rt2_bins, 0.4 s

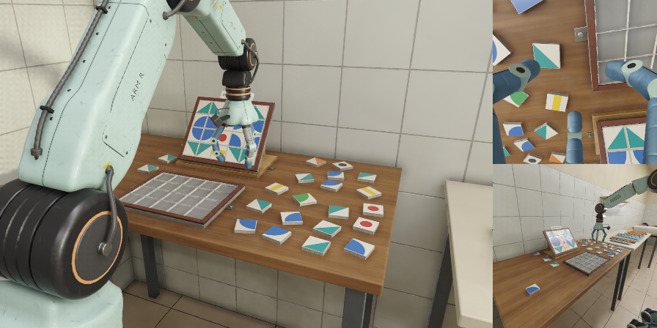R 491 193 135, -1 0 -100, 37 93 0, 72, tips 0 -47 147, 37 21 147, -37 21 147. Base. Camera -171 -405 471, 70 61 -37, 65 -76 -1

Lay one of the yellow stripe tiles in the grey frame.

0 197 115 83 129 129 99 136 128 134 128 128 128 128 128 128 128 128 128 128
